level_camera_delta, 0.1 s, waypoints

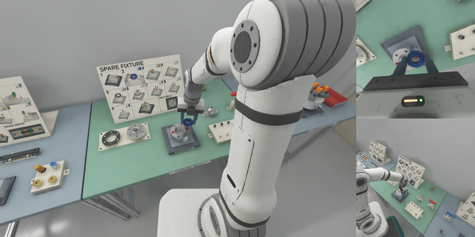R 48 539 446, -6 100 -8, 100 5 -4, 47. Camera 1489, 0 76 65, 100 0 0

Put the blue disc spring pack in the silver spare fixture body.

R484500488504480497491
